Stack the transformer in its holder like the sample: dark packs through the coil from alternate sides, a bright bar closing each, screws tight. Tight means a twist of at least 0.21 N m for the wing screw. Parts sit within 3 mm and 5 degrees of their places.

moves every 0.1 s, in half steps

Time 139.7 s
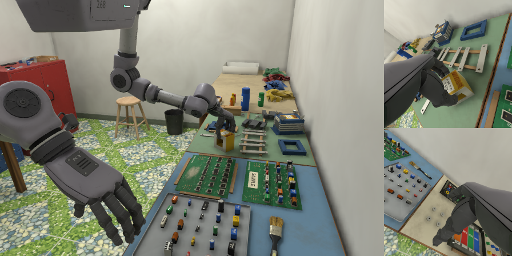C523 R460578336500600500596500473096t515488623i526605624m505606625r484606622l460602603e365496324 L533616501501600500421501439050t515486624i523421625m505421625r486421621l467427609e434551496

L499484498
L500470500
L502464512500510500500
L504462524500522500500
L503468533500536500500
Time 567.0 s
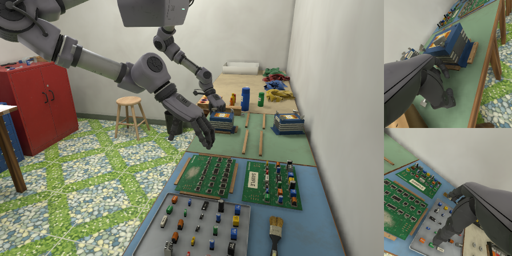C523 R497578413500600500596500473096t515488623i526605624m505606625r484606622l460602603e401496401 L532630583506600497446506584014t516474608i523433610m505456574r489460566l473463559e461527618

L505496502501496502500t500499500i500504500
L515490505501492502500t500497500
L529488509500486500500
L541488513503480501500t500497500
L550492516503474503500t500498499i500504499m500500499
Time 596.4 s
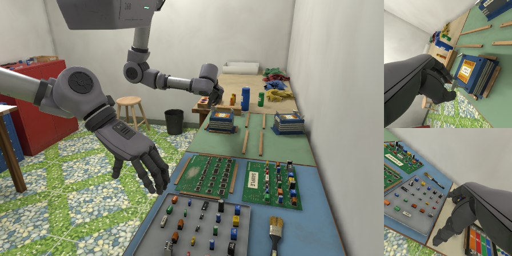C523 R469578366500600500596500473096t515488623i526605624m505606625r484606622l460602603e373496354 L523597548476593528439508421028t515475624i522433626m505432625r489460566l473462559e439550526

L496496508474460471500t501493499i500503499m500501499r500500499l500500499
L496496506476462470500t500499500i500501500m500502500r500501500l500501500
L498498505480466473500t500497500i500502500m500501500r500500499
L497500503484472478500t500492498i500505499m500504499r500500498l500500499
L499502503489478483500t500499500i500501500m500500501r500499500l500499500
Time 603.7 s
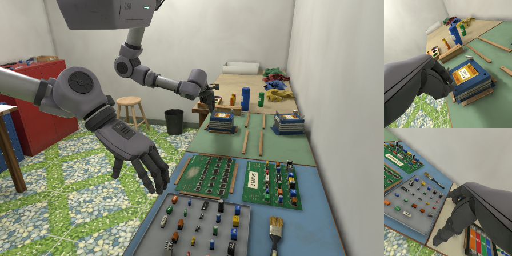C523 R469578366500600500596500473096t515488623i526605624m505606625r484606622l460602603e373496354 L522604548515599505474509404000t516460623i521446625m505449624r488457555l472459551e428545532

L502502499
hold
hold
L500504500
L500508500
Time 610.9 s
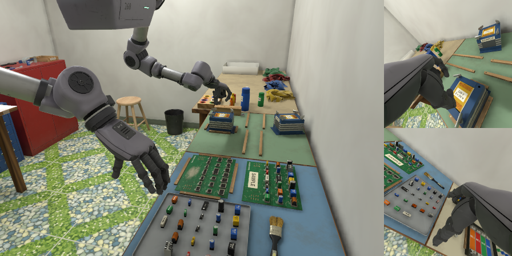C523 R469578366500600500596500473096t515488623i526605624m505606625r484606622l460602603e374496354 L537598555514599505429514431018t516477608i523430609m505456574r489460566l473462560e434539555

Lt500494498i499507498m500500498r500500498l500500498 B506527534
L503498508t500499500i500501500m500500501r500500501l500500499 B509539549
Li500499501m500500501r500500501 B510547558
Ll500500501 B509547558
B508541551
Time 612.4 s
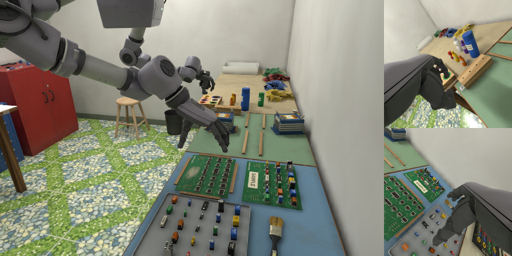C523 R505578404500600500600500498096t515488623i526605624m505606625r484606622l460602603e415496369 L523598605512599509447514416018t516477608i523431610m505456575r489460566l473462560e423539579

L524498519503524503500
L529502521505532502500
L536504527505542502500
L541508530506550504500
L545510535508554504500
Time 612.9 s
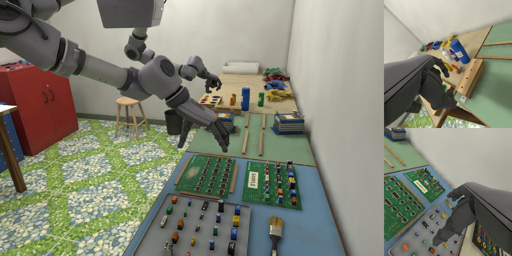C523 R505578405500600500600500498096t515488623i526605624m505606625r484606622l460602603e415496369 L530599610512599509425515436018t516477608i523431610m505456575r489460566l473462560e427534593

L544510533510556503500
L543512531510558503500
L546512532509560501500
L543512531508556499500
L540512532508552499500
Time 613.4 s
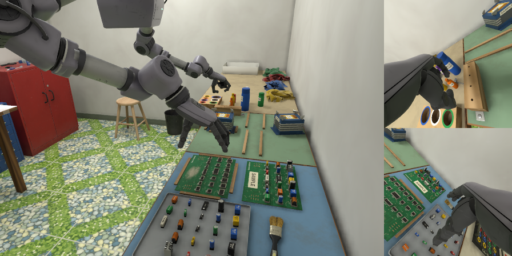C523 R505578405500600500600500498096t515488623i526605624m505606625r484606622l460602603e415496369 L544602620516598510402517491018t516477608i523431610m505456575r489460566l473462560e437529605

L536514529508548499500
L533512526506544498500
L530514525506542498500
L530516525506542498500
L532516524506542498500
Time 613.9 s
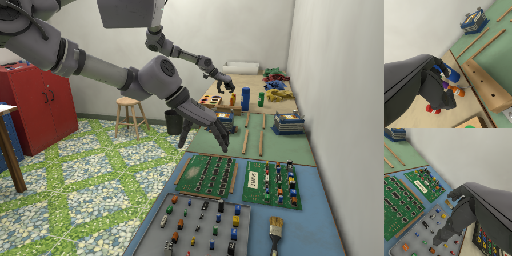C523 R505578405500600500600500498096t515488623i526605624m505606625r484606622l460602603e415496369 L553607628522597509407518532018t516477608i523431610m505456575r489460566l473462560e452526612

L534516522505540496500
L531518521505536496500
L522520513504526499500
L515522507502516499500
L508516504500508500500
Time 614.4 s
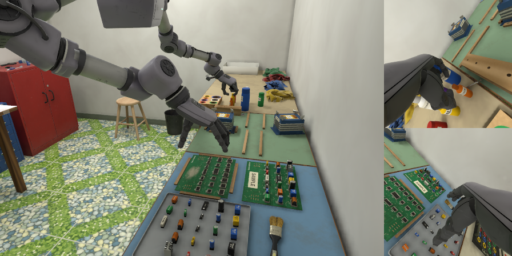C523 R505578405500600500600500498096t515488623i526605624m505606625r484606622l460602603e415496369 L561612632527596506420519557018t516477608i523431610m505456575r489460566l473462560e470529610

hold
hold
hold
hold
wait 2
L499500498
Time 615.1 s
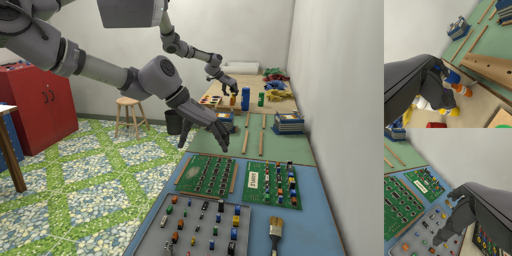C523 R505578405500600500600500498096t515488623i526605624m505606625r484606622l460602603e415496369 L561612632527596505421519558018t516477608i523431610m505456575r489460566l473462560e472529609

hold
hold
L500502500
L500514500
L500526500
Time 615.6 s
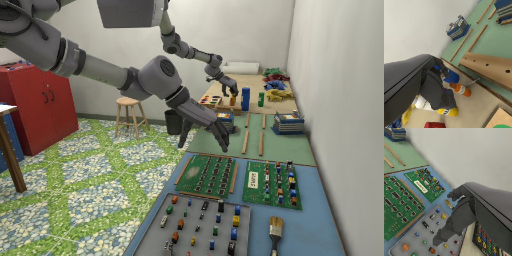C523 R505578405500600500600500498096t515488623i526605624m505606625r484606622l460602603e415496369 L561614632526596505421519558018t516477608i523431610m505456575r489460566l473462560e473529609

L500528500
L501522502502500499500
L501514502
hold
L500500500
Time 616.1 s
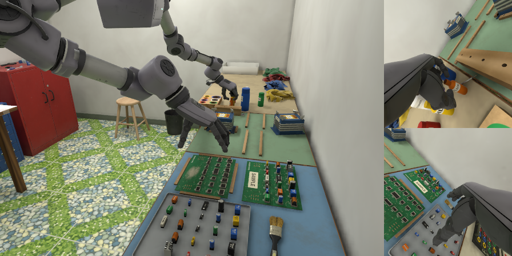C523 R505578405500600500600500498096t515488623i526605624m505606625r484606622l460602603e415496369 L561619632527596506421519558018t516477608i523431610m505456575r489460566l473462560e477531606

hold
Lt500498500i500502500
Lt500495500i500505500
hold
Li500505500
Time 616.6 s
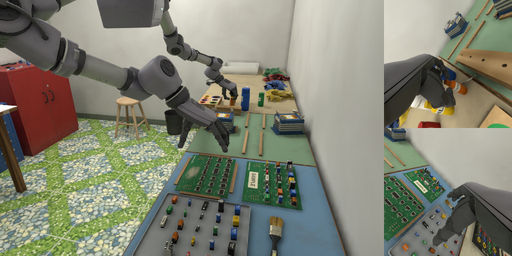C523 R505578405500600500600500498096t515488623i526605624m505606625r484606622l460602603e415496369 L561619632527596506421518558011t516472608i522435610m505456575r489460566l473462560e477531606

Li500505500
Lt500499500i500505500
Lt500498500i500505500
Lt500497500i500505500
Lt500496500i500505500
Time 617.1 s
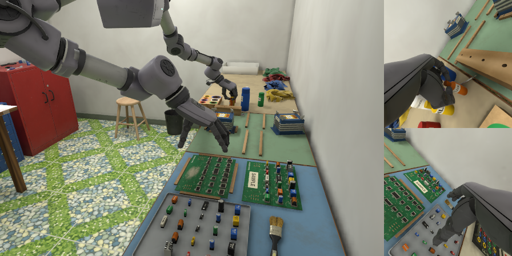C523 R505578405500600500600500498096t515488623i526605624m505606625r484606622l460602603e415496369 L561619632527596506421518558006t516470608i522442610m505456575r489460566l473462560e477531606

Lt500496500i500505500
Lt500496500
Lt500499499i500502498m500500499r500500499
Lt501496498i500504497m500500497r500500497l500500498
hold
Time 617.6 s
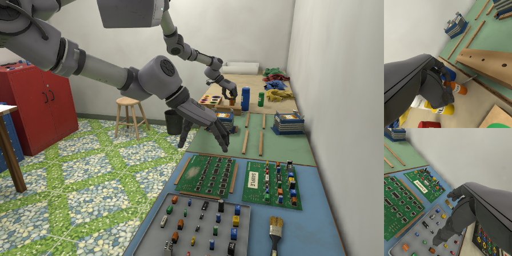C523 R505578405500600500600500498096t515488623i526605624m505606625r484606622l460602603e415496369 L561618632527596506421518558002t516468608i522445610m505456573r489460564l473462559e477531606

Lt501494498i500505498m500500497r500500497l500500497
Lm500500497r500500497
Li500506497m500500497l500500498
Lm500500497r500500497l500500498
Lm500500497r500500497l500500498
L500500500m500500497l500500498
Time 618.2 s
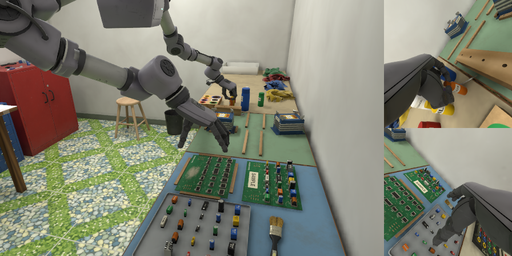C523 R505578405500600500600500498096t515488623i526605624m505606625r484606622l460602603e415496369 L561618632527596506421518558002t515467608i522445610m505456568r489460560l473462555e477531606

L500494500m500500497r500499497l500499498
L500488500
L500490500m500499498l500499498
Lt501497499i500504498r500499500l500499499
Li500503498m500500501r500499501l500499500
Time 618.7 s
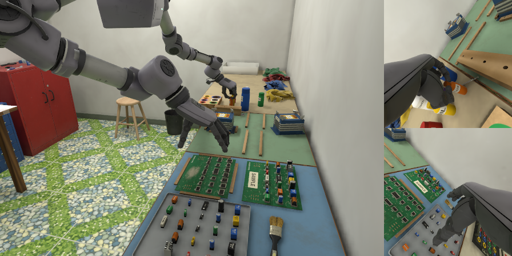C523 R505578405500600500600500498096t515488623i526605624m505606625r484606622l460602603e415496369 L561617632527596506421518558002t515468609i522445610m505455564r488458557l473461552e475530607

Lm500501502r500500502l500500501
L499500503m500501503r500500503l500500502
L493500511r500501502
L486498520
L482498526
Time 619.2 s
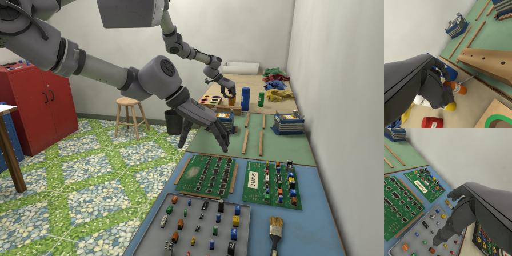C523 R505578405500600500600500498096t515488623i526605624m505606625r484606622l460602603e415496369 L559617635527596506421518558002t516468609i522445610m505456567r488459560l473461554e476530608

L480502527
L485504523
L488506515i500504498
L494508507
L500508500
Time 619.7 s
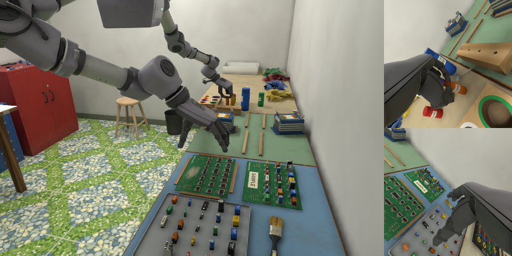C523 R505578405500600500600500498096t515488623i526605624m505606625r484606622l460602603e415496369 L556618640527596506421519558002t516468609i522445610m505456567r488459560l473461554e478528609

L503506497
hold
hold
Li500503499
Lt500499500i500501500
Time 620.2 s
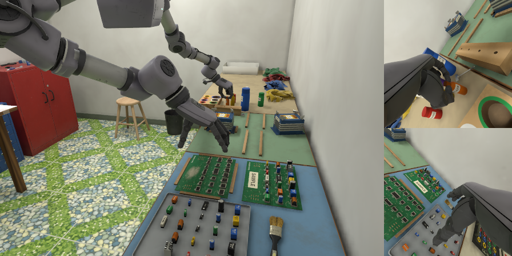C523 R505578405500600500600500498096t515488623i526605624m505606625r484606622l460602603e415496369 L556618639527596506421518558002t516468608i522445610m505456567r488459560l473461554e479528608

Lt500501500i500499500
hold
Lt500501500i500499500
Lt500502500i500499500
Lt500503500i500497500
Lt500506500i501492499m500500502r500500502l500501502
Lt500508500i501489499m500500504r500501504l500501503
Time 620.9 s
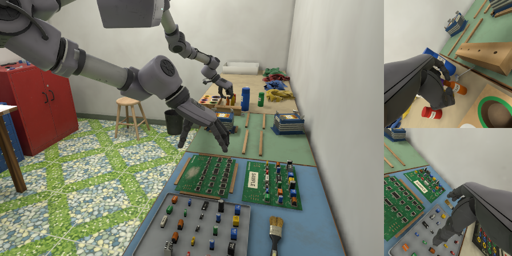C523 R505578405500600500600500498096t515488623i526605624m505606625r484606622l460602603e415496369 L556619639527596506421518558010t515473609i522438610m505457568r489459561l473461555e479528608

Lt500508501i501490500m500500505r500501505l500501504
Lt500504500m500500505
Lt500500499r500500502l500501502
Lt500498499r500500501
Lr500500501l500500501
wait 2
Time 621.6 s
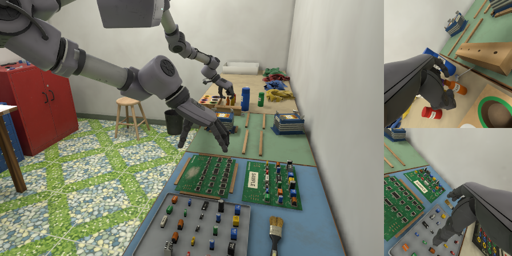C523 R505578405500600500600500498096t515488623i526605624m505606625r484606622l460602603e415496369 L556619639527596506421518558018t515477608i523431610m505457574r489460566l473462559e479528608

L500498500
L500488500
L502478499
L499476498
L501478497
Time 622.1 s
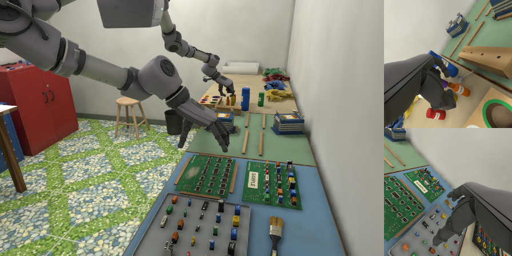C523 R505578405500600500600500498096t515488623i526605624m505606625r484606622l460602603e415496369 L557614639527596506421518558018t515477608i523431610m505457574r489460566l473462559e474527610

hold
L502496499
hold
hold
L508500486504496501500i500502500
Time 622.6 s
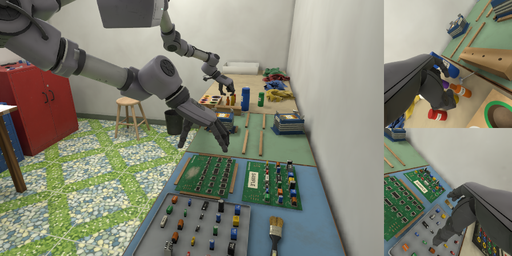C523 R505578405500600500600500498096t515488623i526605624m505606625r484606622l460602603e415496369 L557613639527596507420518558018t515477608i523431610m505457574r489460566l473462559e473527611

L515498471510494503500t500496501i499505500
L521498458512492504500t500496500
L526498454513490502500t500496500i499505500
L526508461513492500500
L518524472509494501500t500498500
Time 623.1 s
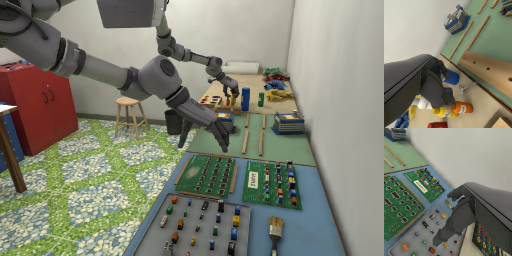C523 R505578405500600500600500498096t515488623i526605624m505606625r484606622l460602603e415496369 L563614629524595519416510554010t515472608i522437610m505457574r489460566l473462559e466533606

L510536486t500498500
L502544495t500498500
L501546502502500499500t500500499i500502499
L500546500t500499500i500500499
L500536500
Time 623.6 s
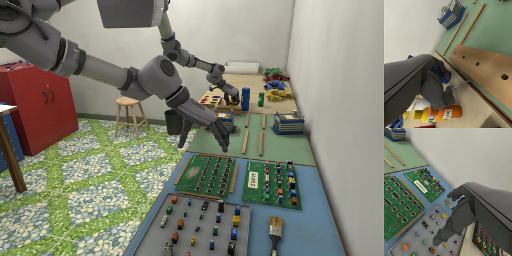C523 R505578405500600500600500498096t515488623i526605624m505606625r484606622l460602603e415496369 L563626627524595520416510553008t516470608i522438609m505457574r489460566l473462559e473538599

L500526500i500499500
hold
L500504500
hold
hold
